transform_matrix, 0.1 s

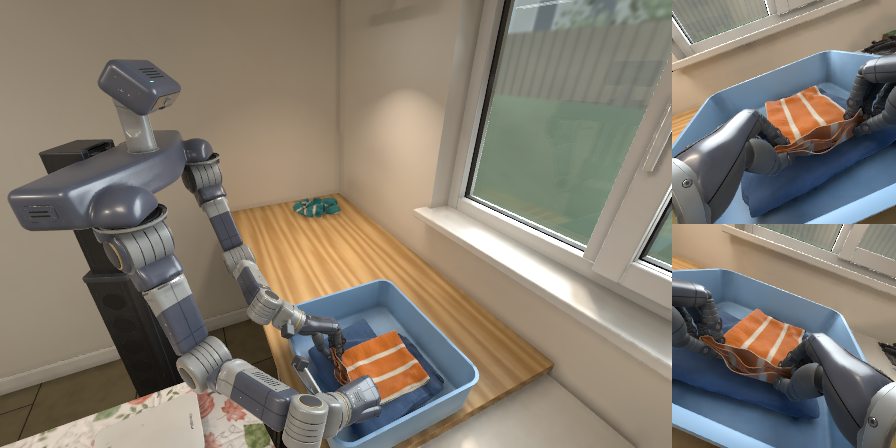R 526 -339 851, 7 42 -90, 91 33 23, 0, tips 15 36 125, 22 52 126, 1 50 126, -13 47 122, -28 49 109. L 485 -224 850, 32 -28 -90, -91 -33 -23, 0, tips 15 -37 125, 21 -51 126, 5 -53 127, -13 -47 122, -27 -49 110. Base. Camera 440 -788 1542, 7 88 -46, 100 -8 0
right matrix: -0.399 0.915 0.069 0.526 0.841 0.335 0.425 -0.339 0.365 0.227 -0.903 0.851; gripper: 0.000; thumb: 0.015 0.036 0.125; index: 0.022 0.052 0.126; middle: 0.001 0.050 0.126; ring: -0.013 0.047 0.122; little: -0.028 0.049 0.109
left matrix: 0.240 -0.915 0.324 0.485 -0.901 -0.335 -0.278 -0.224 0.362 -0.225 -0.904 0.850; gripper: 0.000; thumb: 0.015 -0.037 0.125; index: 0.021 -0.051 0.126; middle: 0.005 -0.053 0.127; ring: -0.013 -0.047 0.122; little: -0.027 -0.049 0.110
base: 0.000 0.000 0.000

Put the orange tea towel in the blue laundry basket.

right matrix: -0.398 0.915 0.068 0.526 0.841 0.335 0.424 -0.340 0.366 0.226 -0.903 0.851; thumb: 0.018 0.067 0.111; index: 0.019 0.035 0.118; middle: 0.005 0.041 0.121; ring: -0.013 0.049 0.122; little: -0.028 0.051 0.110
left matrix: 0.240 -0.915 0.323 0.485 -0.900 -0.335 -0.278 -0.224 0.363 -0.224 -0.904 0.850; thumb: 0.018 -0.068 0.111; index: 0.019 -0.034 0.118; middle: 0.005 -0.042 0.121; ring: -0.013 -0.049 0.122; little: -0.028 -0.050 0.110
